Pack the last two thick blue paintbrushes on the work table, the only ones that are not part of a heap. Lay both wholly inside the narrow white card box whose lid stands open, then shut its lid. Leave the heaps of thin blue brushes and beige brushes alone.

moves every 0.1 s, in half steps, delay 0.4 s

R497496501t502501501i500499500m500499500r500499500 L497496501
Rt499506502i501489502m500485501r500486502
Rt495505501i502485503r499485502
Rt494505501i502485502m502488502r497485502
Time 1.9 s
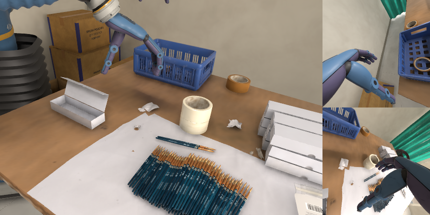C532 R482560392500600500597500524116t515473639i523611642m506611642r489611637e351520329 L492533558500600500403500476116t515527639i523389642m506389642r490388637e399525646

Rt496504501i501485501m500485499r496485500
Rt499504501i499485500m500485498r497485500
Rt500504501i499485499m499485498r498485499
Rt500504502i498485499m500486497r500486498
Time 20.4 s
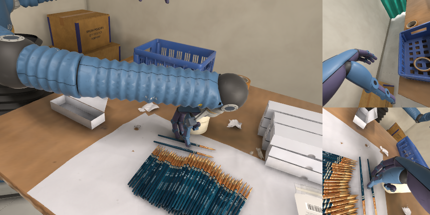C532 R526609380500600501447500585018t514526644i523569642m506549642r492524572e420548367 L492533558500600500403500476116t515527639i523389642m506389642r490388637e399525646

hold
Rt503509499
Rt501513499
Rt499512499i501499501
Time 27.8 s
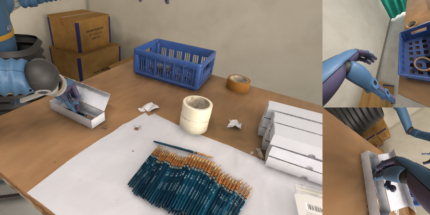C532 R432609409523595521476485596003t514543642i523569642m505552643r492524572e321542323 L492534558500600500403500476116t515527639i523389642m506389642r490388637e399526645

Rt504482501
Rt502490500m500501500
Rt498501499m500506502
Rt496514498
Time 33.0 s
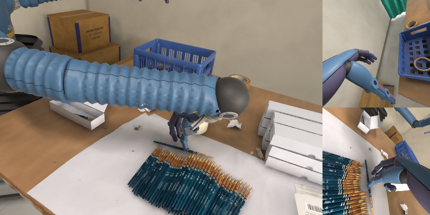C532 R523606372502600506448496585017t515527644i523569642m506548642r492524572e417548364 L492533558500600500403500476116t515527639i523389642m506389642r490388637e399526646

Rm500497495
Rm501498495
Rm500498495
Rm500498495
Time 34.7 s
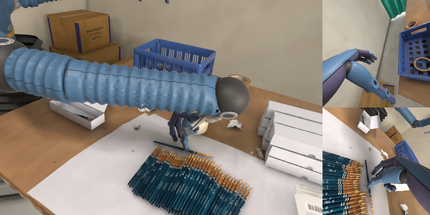C532 R523606373502600506448496585015t515526644i523569642m506544635r492524572e417548364 L492533558500600500403500476116t515527639i523389642m506389642r490388637e399526646

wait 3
R497500503
R496506505497500501500
R494510504496500501500
R495510502493500502500
R494506498493500502500
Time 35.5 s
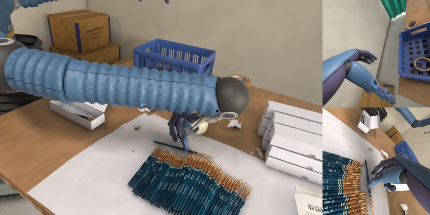C532 R523606373502600506448496585018t515526644i523569642m506549643r492524572e417548364 L492533558500600500403500476116t515527639i523389642m506389642r490388637e399526646

R494500498495500502500
R494498498
R496500501498500499500t501501500
hold
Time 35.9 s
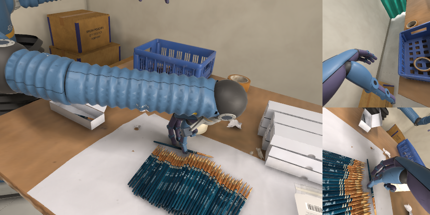C532 R522609373501600503448498585018t515526644i523569642m506549643r492524572e417549364 L492533558500600500403500476116t515527639i523389642m506389642r490388637e399526646

R497498501t502501500
Rt503501500
hold
Rt502509499
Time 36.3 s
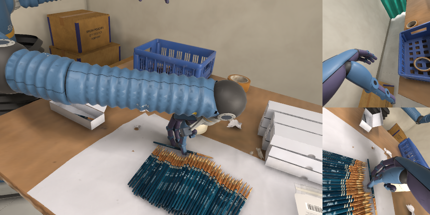C532 R522609372500600500448500585017t514527644i523569642m506549643r492524572e417549364 L492533558500600500403500476116t515527639i523389642m506389642r490388637e399526646

Rt502515498
Rt500514498
Rt498509498m501501499
Rt495505499i499499501
Rt494505499i499498501m501499498
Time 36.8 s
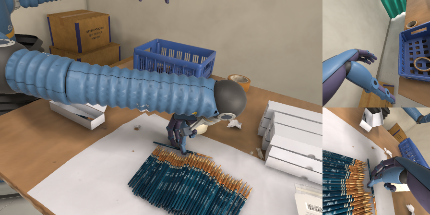C532 R522609372500600500448500585013t516531644i523569642m506549643r492524572e417549364 L492534558500600500403500476116t515527639i523389642m506389642r490388637e399526645

Rt494504499i499497501m500496498
Ri499497500m499492497
Ri499497499m499489496
hold
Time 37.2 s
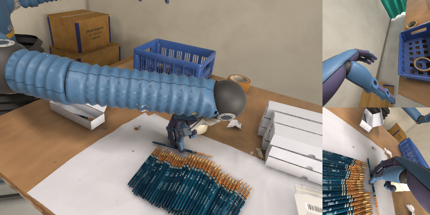C532 R522609372500600500448500585006t516540643i523570642m507552643r492524572e417549364 L492533558500600500403500476116t515527639i523389642m506389642r490388637e399526645

Rt504503500i501502500m500496499
Rt506503500i501503500m500494498
Rt507503500m500492497
Rt505505499m499490496
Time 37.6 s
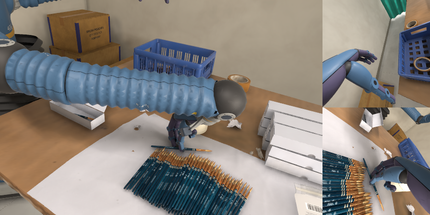C532 R522609372500600501448499585005t513539643i522566642m506552643r492524572e417549364 L492533558500600500403500476116t515527639i523389642m506389642r490388637e399526645

R497496501t501507499m499491496
R497492501t496509498m499492496
R497486501
R497474501
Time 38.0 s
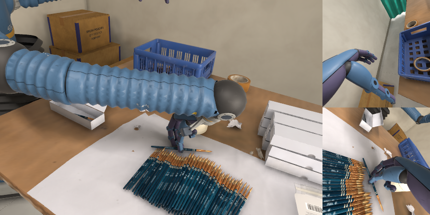C532 R522609372500600501447500585005t520539643i523569642m506549642r492524572e417549364 L492534558500600500403500476116t515527639i523389642m506389642r490388637e399526645

R497474503t496506499m501502500
R497484503t493505499i501498500m502503500
Rm502504500
Rt499501499i500499500m501501500
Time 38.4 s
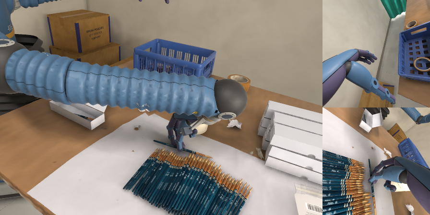C532 R522608372500600501448500585001t520543642i523570642m505547642r492524572e417549364 L492534558500600500403500476116t515527639i523389642m506389642r490388637e399526645

Ri499500500m500499500
Rt500500499m499499500
Rt499500500i500501500
Rt498491502m499496498
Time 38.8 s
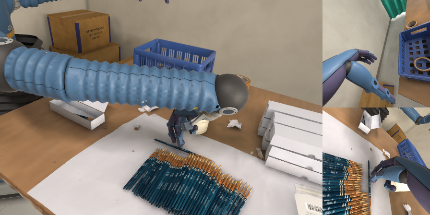C532 R522606372500600501448500585000t517548642i524568642m507550642r492524572e417548364 L492533558500600500403500476116t515527639i523389642m506389642r490388637e399526646

Rt499481503m499487492
Rt499481503m500487492
Rt498480502m500488492
Rt498485501m500493494
Rt498490500m499496494
Rm500498496
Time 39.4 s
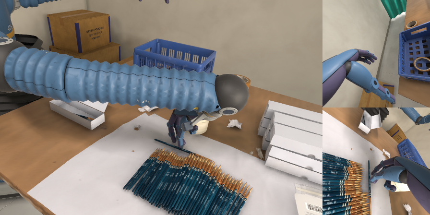C532 R522606372500600501448500585001t517541643i523569642m505545639r492524572e417548364 L492533558500600500403500476116t515527639i523389642m506389642r490388637e399526646

Rm500498496
Rm500498495
hold
Rm500498495
